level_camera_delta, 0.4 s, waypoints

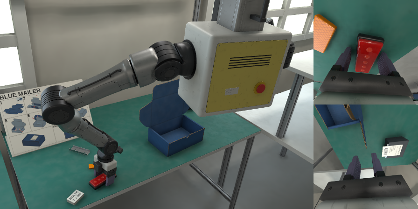R 267 664 1456, 0 100 0, -62 0 79, 31. L -173 916 950, -7 99 -8, 74 0 -68, 70. Base. Camera 1733, 3 49 87, 100 -7 0

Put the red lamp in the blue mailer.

R500500500 L500500499500500500491 B500500500
